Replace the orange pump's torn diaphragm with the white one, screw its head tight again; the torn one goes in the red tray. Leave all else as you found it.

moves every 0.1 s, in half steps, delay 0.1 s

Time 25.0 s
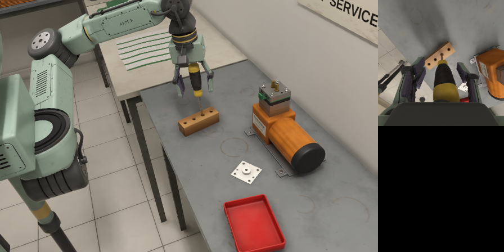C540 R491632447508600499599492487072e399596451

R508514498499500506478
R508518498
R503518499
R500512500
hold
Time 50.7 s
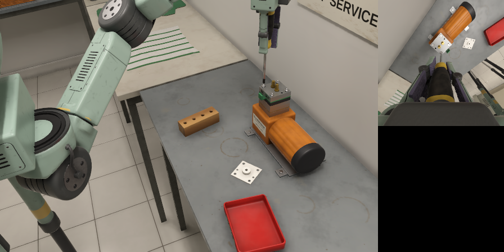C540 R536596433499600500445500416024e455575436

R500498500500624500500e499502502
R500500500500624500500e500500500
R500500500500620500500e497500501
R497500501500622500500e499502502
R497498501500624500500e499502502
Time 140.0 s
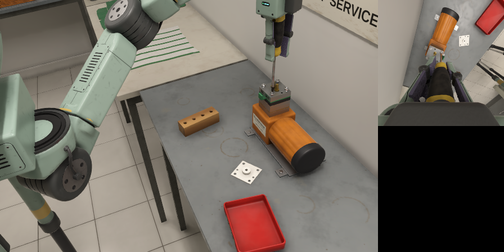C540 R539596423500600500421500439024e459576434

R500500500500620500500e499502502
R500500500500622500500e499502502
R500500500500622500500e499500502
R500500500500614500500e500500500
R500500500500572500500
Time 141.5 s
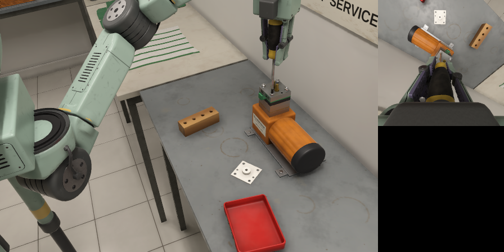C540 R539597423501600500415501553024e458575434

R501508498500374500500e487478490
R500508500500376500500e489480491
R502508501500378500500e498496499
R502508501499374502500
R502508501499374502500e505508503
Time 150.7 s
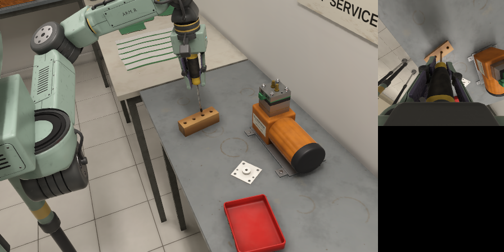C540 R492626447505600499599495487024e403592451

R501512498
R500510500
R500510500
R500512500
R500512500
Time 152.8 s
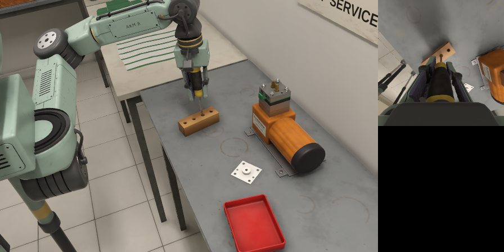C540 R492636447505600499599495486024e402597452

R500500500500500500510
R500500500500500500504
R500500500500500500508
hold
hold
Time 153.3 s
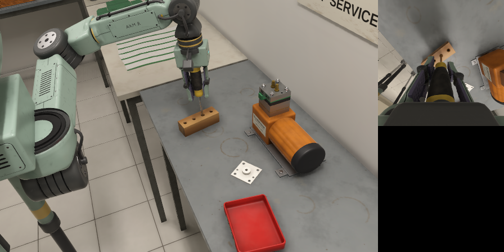C540 R492636447505600499599495486032e402597452

hold
R500500500500500500526
hold
hold
hold
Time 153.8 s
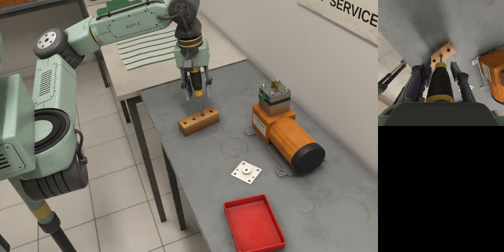C540 R492636447505600499599495486048e402597452

hold
hold
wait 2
R498494492
R495484478
R492468455
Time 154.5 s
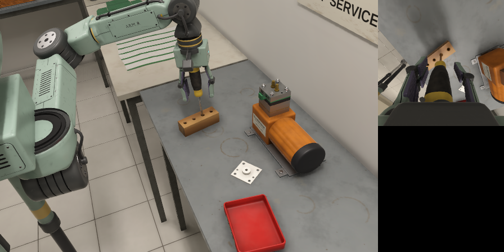C540 R492635446505600499599495486060e402597452

R491452438500500500520
R495442427500506500500
R505438426500516500500
R529442438502530501500
R554446453501546503500
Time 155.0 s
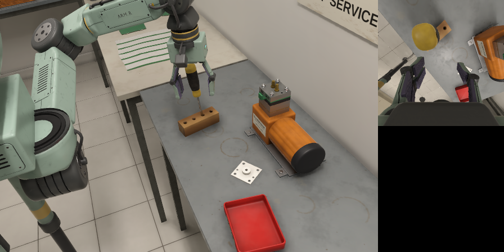C540 R492621429505600499597495478078e404590450

R578456475501560503500
R595470494503568502500e611492495
R605484508503570502500e612498489
R612494517503570502500e606492480
R611508521502564501500e596488474
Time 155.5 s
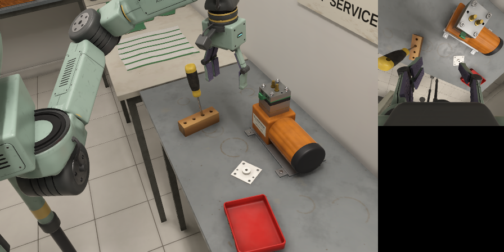C540 R515612425502600499570498429080e431586449

R606518522502556501500e589498472
R594526519503544499500e582514477
R579530513503530499500e566516480
R554526507501516498500
R535522505501508498500
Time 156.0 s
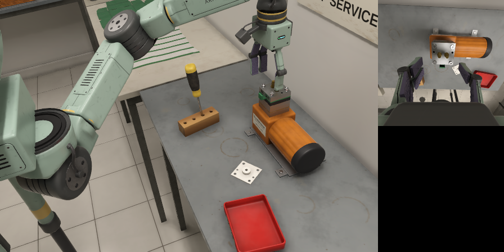C540 R539617429499600499536500407080e454587443

R517514503
hold
hold
hold
hold
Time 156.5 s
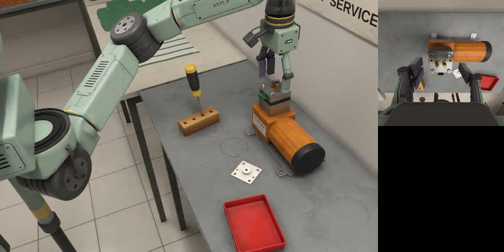C540 R542620429500600500534500406080e458589441

R502520501
R502540501501498498500
R501556503
R499558502e492526514
R500546500e495516509
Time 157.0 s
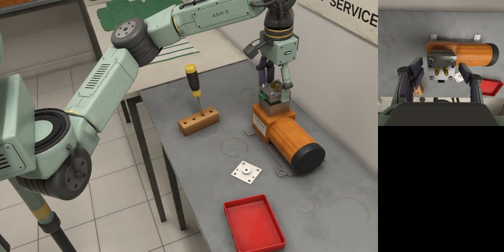C540 R542628430501600500535500406080e457593443

R500528500
R500512500
hold
R500500500
R500500500500500500460
R500500500500500500460
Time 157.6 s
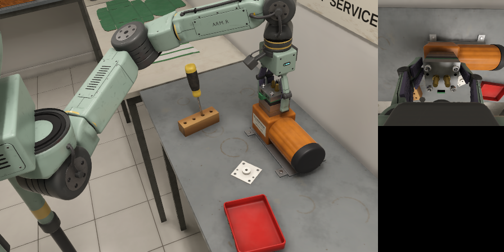C540 R542634430501600500535500406080e456595445

R500500500500500500460
R500500500500500500460
R500500500500500500460
R500500500500500500460
R499500502500500500490
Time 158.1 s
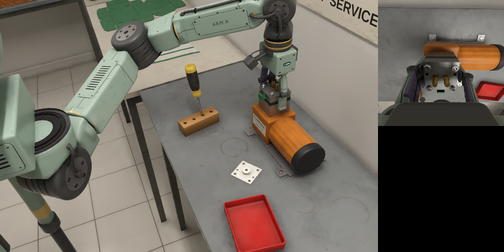C540 R542634430501600500535500406058e456595445

R500500500502500501490
R500500500502500501490
hold
hold
hold
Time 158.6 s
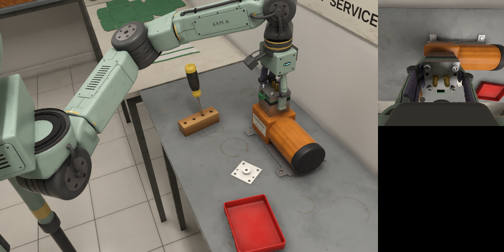C540 R542634430501600501535500406057e456595445

R500498500
R500492500
R500488500
R500486500
hold
hold
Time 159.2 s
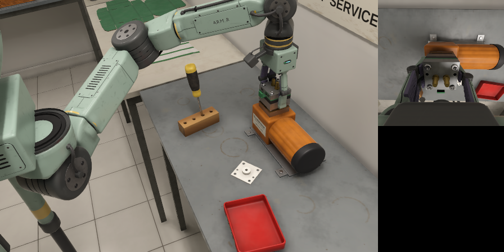C540 R542632430500600501535501406057e456595444

hold
R498482499
R498464499
R500450500
R500442500
R496442500e504468486
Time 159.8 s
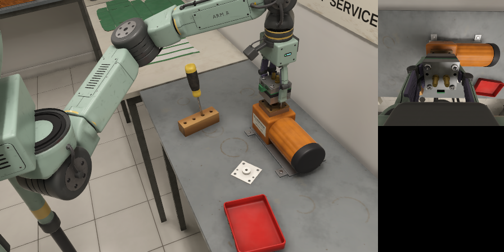C540 R542626430501600501535501406057e457592443

R489448503e495470490
R469462509e474482505
R447480514e451494519
R424510513e428508533
R415538505e418524539
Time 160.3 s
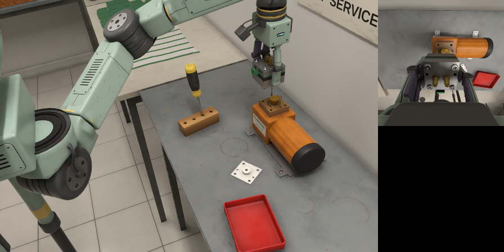C540 R536615431501600501535501406057e452586443

R419562495e417530536
R429576485e420514524
R439588477e430514518
R449590472e447528517
R460594473e462540517
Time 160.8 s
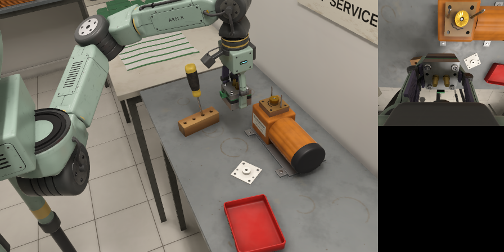C540 R516632429501600501535501406057e431592451

R466596475e470544515
R480580483e482538510
R489566491e490534508
R497548498e497524505
R498532499e498516503
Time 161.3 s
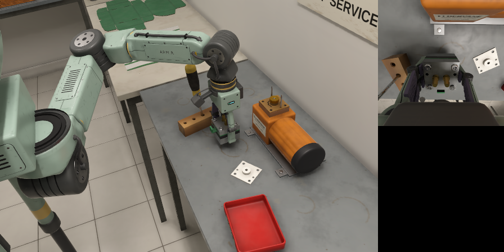C540 R509655424500600501535501406057e424602455

R500518500e499508502
R500510500e499506502
Re500500500
hold
hold
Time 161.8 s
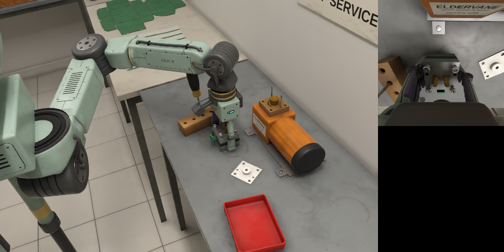C540 R509661424501600501535500406057e424605455

hold
R500502500500500500521
hold
hold
hold
hold
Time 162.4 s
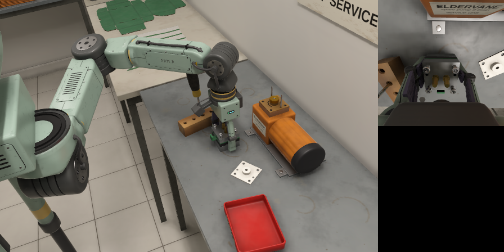C540 R509661424501600501535500406068e424605455

hold
hold
hold
R500486500
R500470500
R500444500
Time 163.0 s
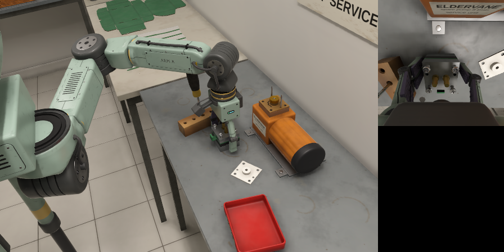C540 R509660424501600501535500406078e424604455

R500424500499500502460e502462492
R504416500500494500460e506456490
R511416502500486500460e513452487
R527416505500466500460e528446482
R547418508500446500500e542444477
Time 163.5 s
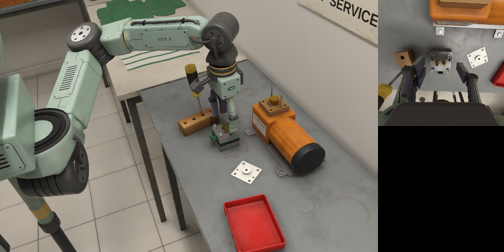C540 R510641424501600501539500408067e425595453

R560430509500432500500e553444471
R568440511500428500500e559450468
R573454511500430500500e562460467
R579464513501432498500e567468466
R576482514501444498500e565482470
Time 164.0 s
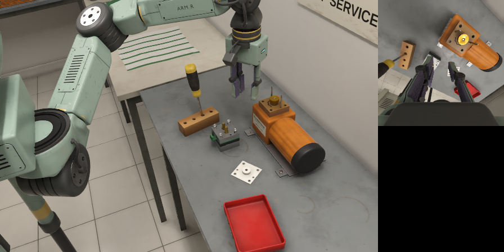C540 R525623427500600500584500445034e439581445

R569496514501458498500e561494474
R555506510501476498500e546504481
R536512506501490498500e530506490
R517510506
R505504503
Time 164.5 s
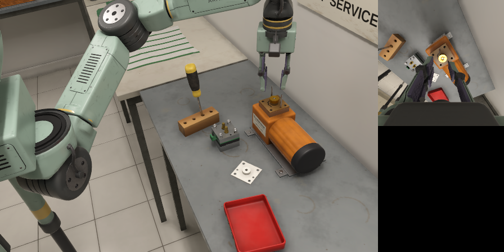C540 R541622429500600500597500476034e454579439

hold
hold
R500500500
hold
hold
R500516500
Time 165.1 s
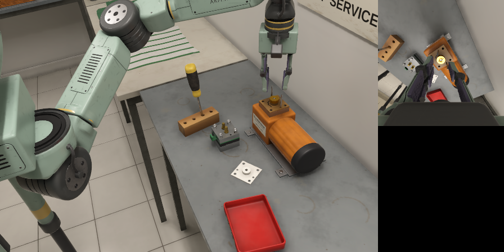C540 R542622430500600500597500475034e454580439

R500532500
R500542500
R500542500
R500532500
R500522500
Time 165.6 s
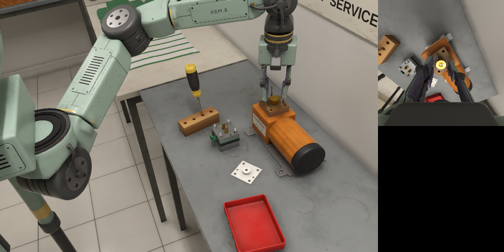C540 R542631430500600500597500476034e454583441

R500510500
hold
hold
R500498500500500500466
hold
R500500500
